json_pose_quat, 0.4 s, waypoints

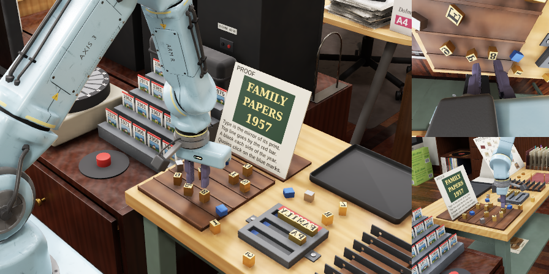R 490 27 53, 1 0 -100, 32 -95 0, 22. Base. Camera -195 -706 769, 60 61 -53, 71 -70 -1
{"arm": {"position": [0.490, 0.027, 0.053], "rotation": [0.002, 0.987, 0.160, 0.003], "gripper": 0.022}, "base": [0.000, 0.000, 0.000]}

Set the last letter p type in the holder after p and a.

{"arm": {"position": [0.484, 0.052, 0.049], "rotation": [0.002, 0.965, 0.261, 0.004]}}
